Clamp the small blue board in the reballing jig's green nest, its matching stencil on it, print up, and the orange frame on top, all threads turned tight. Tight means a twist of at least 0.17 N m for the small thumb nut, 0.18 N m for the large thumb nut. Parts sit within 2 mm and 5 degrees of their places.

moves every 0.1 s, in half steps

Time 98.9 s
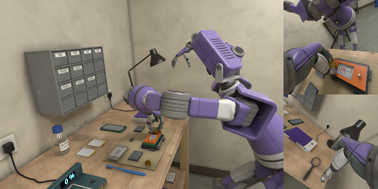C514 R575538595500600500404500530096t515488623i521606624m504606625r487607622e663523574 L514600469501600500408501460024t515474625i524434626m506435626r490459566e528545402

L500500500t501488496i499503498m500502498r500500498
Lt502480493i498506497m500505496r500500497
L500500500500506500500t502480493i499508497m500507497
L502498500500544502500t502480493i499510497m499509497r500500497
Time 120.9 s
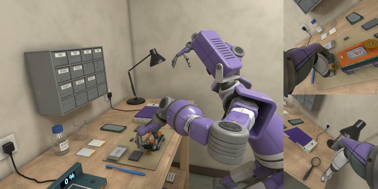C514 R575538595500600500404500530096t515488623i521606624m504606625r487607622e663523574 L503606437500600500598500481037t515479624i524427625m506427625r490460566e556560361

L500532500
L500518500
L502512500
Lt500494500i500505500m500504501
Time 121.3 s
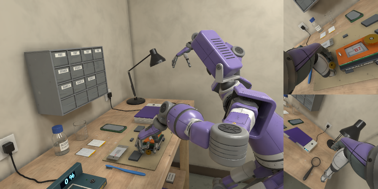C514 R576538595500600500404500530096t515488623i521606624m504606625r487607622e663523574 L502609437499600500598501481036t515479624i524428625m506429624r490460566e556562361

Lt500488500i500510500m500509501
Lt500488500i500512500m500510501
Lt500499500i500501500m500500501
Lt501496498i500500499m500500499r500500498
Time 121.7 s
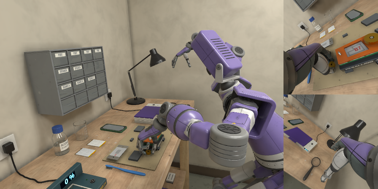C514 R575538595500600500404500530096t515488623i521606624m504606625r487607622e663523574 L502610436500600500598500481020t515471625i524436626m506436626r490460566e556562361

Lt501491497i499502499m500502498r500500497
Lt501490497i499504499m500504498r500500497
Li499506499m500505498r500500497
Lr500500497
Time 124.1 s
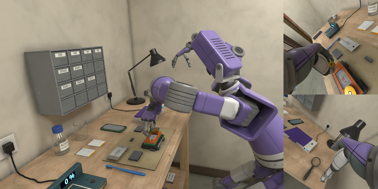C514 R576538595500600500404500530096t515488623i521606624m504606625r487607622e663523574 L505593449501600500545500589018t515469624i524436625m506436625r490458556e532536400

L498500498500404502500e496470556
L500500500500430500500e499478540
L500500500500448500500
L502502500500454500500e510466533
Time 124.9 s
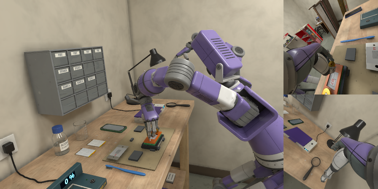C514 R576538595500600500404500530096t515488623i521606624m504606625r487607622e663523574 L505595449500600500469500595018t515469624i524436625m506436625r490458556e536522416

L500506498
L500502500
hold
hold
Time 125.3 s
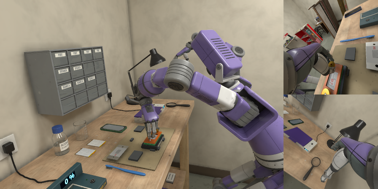C514 R575538595500600500404500530096t515488623i521606624m504606625r487607622e663523574 L505596449500600500469500595018t514470624i523437625m507436625r490457555e535523416

hold
L498502500
L498504502
L498506502
L500506500e502496506
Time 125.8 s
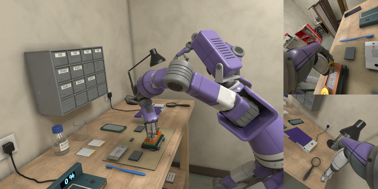C514 R575538595500600500404500530096t515488623i521606624m504606625r487607622e663523574 L505596449501600500469500595018t514470624i523437625m507436625r490457555e535523417

L500506500
L500506500
L500504500
hold
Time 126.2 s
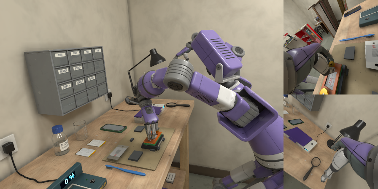C514 R575538595500600500404500530096t515488623i521606624m504606625r487607622e663523574 L505598449501600500469500595018t514470624i523437625m507436625r490457555e535523417

hold
L500502500
L500506500t502491498
L500510500e500498506
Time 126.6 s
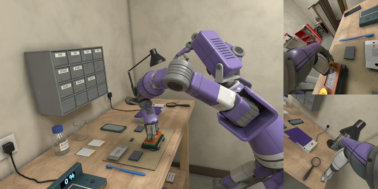C514 R575538595500600500404500530096t515488623i521606624m504606625r487607622e663523574 L505598449501600500469500595018t514470624i523437625m507436625r490457555e535523417

L500510500500506500500e500500502
L502506502500544500500e494516472
L502504502500584500500e490532445
L500502500502604500500e495532430
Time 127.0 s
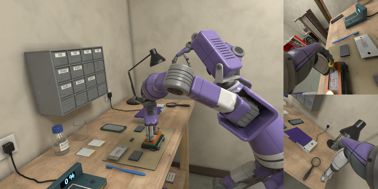C514 R576538595500600500404500530096t515488623i521606624m504606625r487607622e663523574 L505599449500600500499500600018t515469624i523436625m506436625r490457555e534526412

L500502500502608500500e503532424
L502502500500608500500e506542415
L502502500500608500500e512552407
L500502500502608500500e521564396
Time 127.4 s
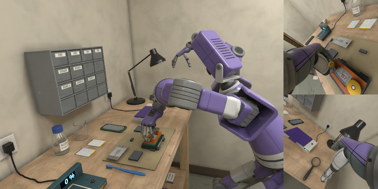C514 R575538595500600500404500530096t515488623i521606624m504606625r487607622e663523574 L506599449501600500571500570018t515469624i523436625m506436625r490457555e535534395

L502502500502608500500e533570395
L502502498500610500500e545576395
L500502498500610500500
L500502498502608500500
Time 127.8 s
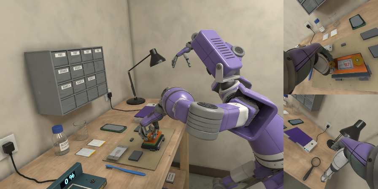C514 R576538595500600500404500530096t515488623i521606624m504606625r487607622e663523574 L506599449501600499599499489018t515469624i523437625m506436625r490457555e544549374

L500502498502606500500
L500502496502602500500
L500502498502596500500
L498502498502596500500e517510485
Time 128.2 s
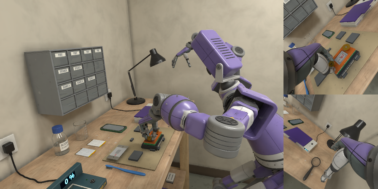C514 R576538595500600500404500530096t515488623i521606624m504606625r487607622e663523574 L506599448500600499572499431018t516469624i523436625m506436625r490457555e554557363

L498502498502594500500
L498502498502596500500
L498502498500604498500t499492497i500506498m499503499
L498502498500608498500
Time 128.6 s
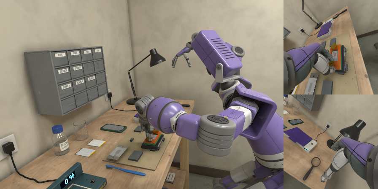C514 R576538595500600500404500530096t515488623i521606624m504606625r487607622e663523574 L505599448500600499498499400018t516469624i524436625m506436625r490457555e550557367

L498502500500606498500
L498502500500606500500
L498500500500610500500
L498500502500610498500e442490588
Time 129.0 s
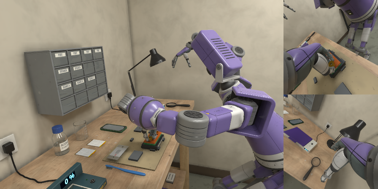C514 R576538595500600500404500530096t515488623i521606624m504606625r487607622e663523574 L505600448499600501427500432017t515469623i525436625m505436625r490457555e537558380

L498502502498606498500
L498500502498606500500e458486585
L498500502498610500500e465486581
L498500502498610500500e477462576
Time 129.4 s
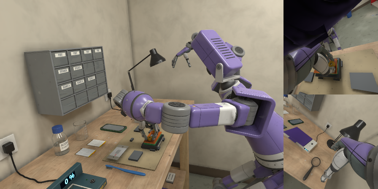C514 R576538595500600500404500530096t515488623i521606624m504606625r487607622e663523574 L505600449500600501400500504017t515469623i525436625m505436625r490457555e528555397

L500500502498608500500e493432567
L500500502498606502500t500496499i499503499m500502499e502430554
L500500502498608502500t500499500i500501500m500501500e507438544
L500500502498568500500t500501500i500499500m500499500
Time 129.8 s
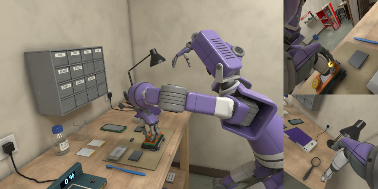C514 R576538595500600500404500530096t515488623i521606624m504606625r487607622e663523574 L505599449500600500431500572019t515469623i525435625m505436625r490457555e527542409

L500500500500480500500t500502500i500499500m500498500e502492502
L500500498500416500500t499502500i500498500m500497500
L500500498500392500500t500502500i500498500m500497500e506506468
L500500500500388500500i500498500
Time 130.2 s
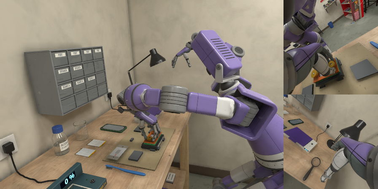C514 R575538595500600500404500530096t515488623i521606624m504606625r487607622e663523574 L505600449500600500402500521024t515472623i525433625m505432625r490457555e528542406

L500498500500388500500t500502500m500498500r500501502
L500500498500388500500t500503500i500499500r500501505e524526418
L500500498502388500500t500503501i499499500m501499500r500503506e532536408
L500500498502388500500t500503501i499498500m501499500r500502507e543538403
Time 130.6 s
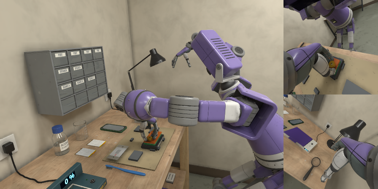C514 R575538595500600500404500530096t515488623i521606624m504606625r487607622e663523574 L505600449500600499419500441029t515475624i524431625m506431625r490459561e533546390

L502498498502386500500r500501505
L502498500500390500500r500500504
L500498500500386500500
L502500500502390502500e561526432
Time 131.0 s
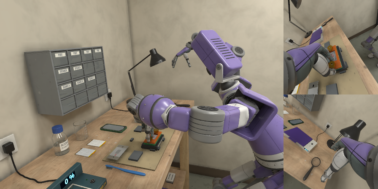C514 R576538595500600500404500530096t515488623i521606624m504606625r487607622e663523574 L505600449501600499489499401031t515476624i524430625m506430625r490460566e545551372

L502498500502398502500
L500498500500402500500
L500500502500404500500e523518478
L502500502502406502500
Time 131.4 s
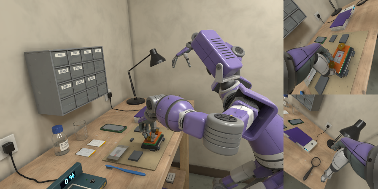C514 R576538595500600500404500530096t515488623i521606624m504606625r487607622e663523574 L505600449500600499557499418031t515476624i524430625m506430625r490460566e553555364

L500500500502402500500e492510505
L498498500500400500500
L498500500500396500500
L498498500500390502500
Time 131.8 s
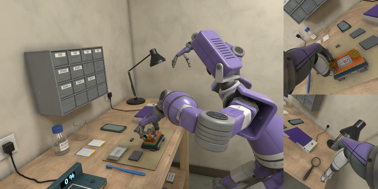C514 R575538595500600500404500530096t515488623i521606624m504606625r487607622e663523574 L505599449501600500598500479031t515476624i524430625m506430625r490460566e549554368

L500500500498388500500e433456579
L500500500498386500500e435446597
L500498500498384500500
L500500500498386498500e451466600
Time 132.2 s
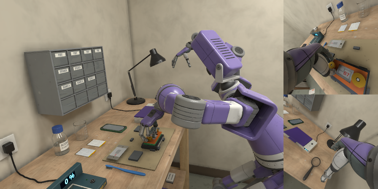C514 R575538595500600500404500530096t515488623i521606624m504606625r487607622e663523574 L505599449500600501581499559031t515476624i524430625m506430625r490460566e536546386

L500502500498388498500e469448596
L500500500498388498500e482444589
L500496500498396500500t500494500i500504500m500505500e489462571
L500498500498410500500t500489500i500510500m500511500e494474555
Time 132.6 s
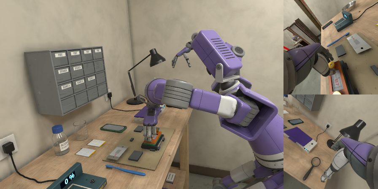C514 R576538595500600500404500530096t515488623i521606624m504606625r487607622e663523574 L505599449500600500515500599026t515473624i524432625m506433625r490460566e531536404

L500500498498422498500i500511500e501470546
L500500498500442500500t501498499i500499500m500500499e509462537
L500500500500472500500t502493497i499497499m500500498r500500498
L500500500t503488496i499499499m499502498r500500497
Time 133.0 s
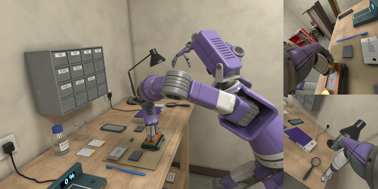C514 R576538595500600500404500530096t515488623i521606624m504606625r487607622e663523574 L505599449500600500481500598021t514471624i524435625m507436625r490460565e532530411

Lt503490497i499502499
Lt502490498i500504500m500504499r500500497
L500500498500526500500r500500497
L500500498500570500500e514486475
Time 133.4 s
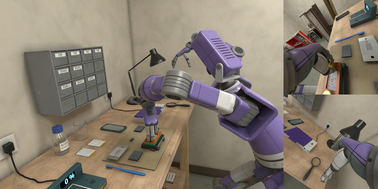C514 R575538595500600500404500530096t515488623i521606624m504606625r487607622e663523574 L505599449501600500487500599018t515470624i523436625m506437624r490460561e532530411

L500500498502602500500r500500497
L500500498500614500500i499502499e515510433
L498500498500616500500t500490497r500499497e514534411
L498500498502618500500e517562395
